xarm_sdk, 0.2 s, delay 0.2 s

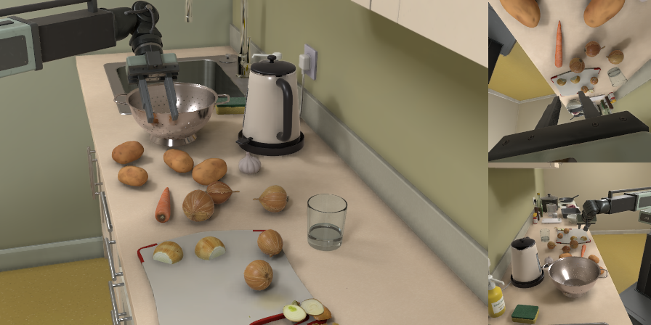R 627 -235 208, -43 -64 -64, 84 -55 0, 42. Camera -361 -1231 747, 71 56 -42, 62 -79 1
arm.set_servo_cartesian([627.5, -235.3, 208.5, -179.6, 50.4, 57.1])
arm.set_gripper_position(325)

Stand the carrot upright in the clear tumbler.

arm.set_servo_cartesian([627.7, -235.4, 163.8, -179.6, 51.3, 57.1])
